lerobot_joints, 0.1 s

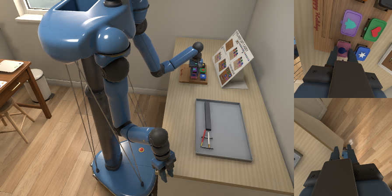R joints 40 -6 136 0 -114 0, 331 -427 960, 22 -18 -96, -64 -77 0, 28. L joints 33 15 100 0 -114 61, 451 451 901, 2 1 -100, 100 7 3, 34. Torso joints 697. Base. Camera 335 -897 1840, -14 73 -67, 99 17 -1
{"right_j1.pos": 40.0, "right_j2.pos": -5.9, "right_j3.pos": 136.4, "right_j4.pos": 0.0, "right_j5.pos": -113.9, "right_j6.pos": 0.0, "right_grip.pos": 29, "left_j1.pos": 32.5, "left_j2.pos": 15.1, "left_j3.pos": 100.4, "left_j4.pos": 0.2, "left_j5.pos": -114.0, "left_j6.pos": 61.4, "left_grip.pos": 36, "t1.pos": 697.2, "forward.pos": 0.0, "left.pos": 0.0, "turn_left.pos": 0.0}

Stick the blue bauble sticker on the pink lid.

{"right_j1.pos": 40.1, "right_j2.pos": -6.0, "right_j3.pos": 136.4, "right_j4.pos": 0.0, "right_j5.pos": -113.9, "right_j6.pos": -0.1, "right_grip.pos": 29, "left_j1.pos": 32.3, "left_j2.pos": 14.9, "left_j3.pos": 101.3, "left_j4.pos": -0.2, "left_j5.pos": -114.1, "left_j6.pos": 61.4, "left_grip.pos": 43, "t1.pos": 697.2, "forward.pos": 0.0, "left.pos": 0.0, "turn_left.pos": 0.0}
